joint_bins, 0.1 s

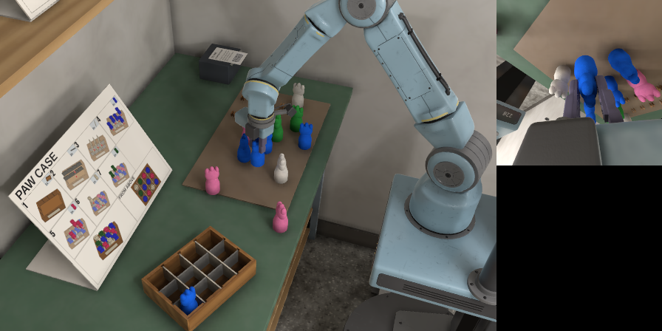R joints 16 37 16 112 -28 40 -64, 533 -39 917, 0 0 -100, 91 -42 0, 23. Torso joints 542. Base. Camera 202 998 1866, 24 -69 -68, -94 -34 1

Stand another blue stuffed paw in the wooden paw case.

125 121 131 126 129 139 127 64 128 128 128 128
